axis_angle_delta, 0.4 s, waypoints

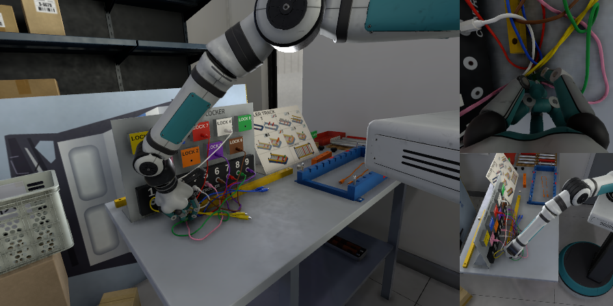R 533 488 17, 38 -27 -88, -71 53 -47, 24, tips 0 17 121, 10 -1 145, -15 -20 75, 12 -15 97, -12 -6 146. Base. Camera -130 504 386, 94 -23 -27, -26 -96 -7

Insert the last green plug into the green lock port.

position: 0.2 0.0 -0.4; rotation: 0.37 -0.28 0.88 0.2; gripper: 3.1; thumb: 0.0 1.1 -1.8; index: -1.1 -0.1 -0.6; middle: 0.2 0.3 1.6; ring: 0.0 -0.2 -0.4; little: 1.2 0.2 -0.7
base: 0.0 0.0 0.0
